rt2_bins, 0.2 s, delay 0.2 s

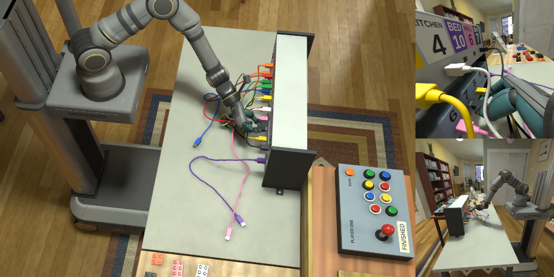R 574 -57 91, 81 -4 -58, -8 -100 -4, 3, tips 11 29 104, 13 51 106, 6 37 53. Base. Camera 491 -824 1262, -6 51 -86, 99 12 0

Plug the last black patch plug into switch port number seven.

0 131 129 128 128 128 120 255 129 132 125 129 124 124 128 128 128 128 128 128
